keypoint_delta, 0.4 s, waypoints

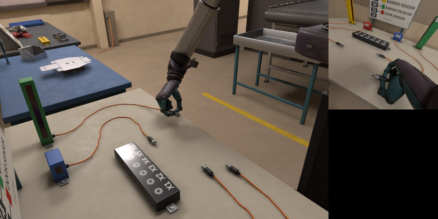R 7 471 814, 20 92 -35, -79 -5 -61, 2, tips 18 34 106, 19 58 108, 6 44 66, -10 40 59, -21 40 54. Base. Camera 501, -3 48 88, 100 6 0

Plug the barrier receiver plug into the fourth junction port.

R518461439438515522450510524t501508496i502491495m500501497r500501498l500501497 B500500500
